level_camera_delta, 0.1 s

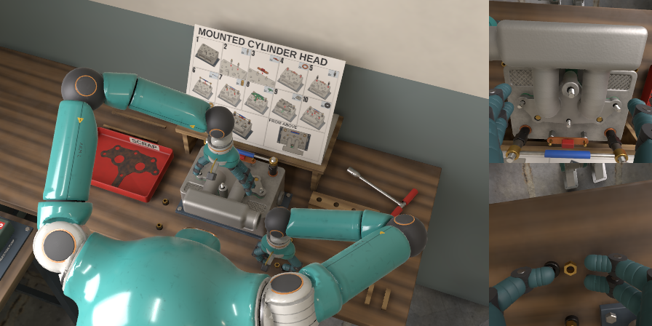R 59 1526 740, 0 100 0, -90 0 43, 29, tips 0 -25 129, 12 22 130, -12 21 130. L -79 1313 879, 0 100 1, -94 -1 35, 126, tips 0 75 145, 12 -74 146, -12 -74 146. Base. Camera 1531, -2 82 58, 100 2 0

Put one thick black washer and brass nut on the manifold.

R500503500500500501501t500498504i500500500m500500500 L501480500500500500500t500500500i500501500m500500500 B500500500
